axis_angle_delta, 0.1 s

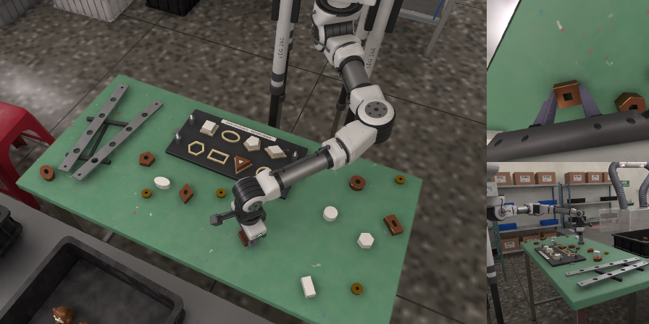R 811 -156 18, 0 0 -100, -79 -61 0, 41. Base. Camera 1272 -89 1023, -57 -10 -81, -18 98 0

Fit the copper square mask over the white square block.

position: -0.4 -0.2 2.0; rotation: 0.00 0.00 -1.00 1.8; gripper: 3.1
base: 0.0 0.0 0.0
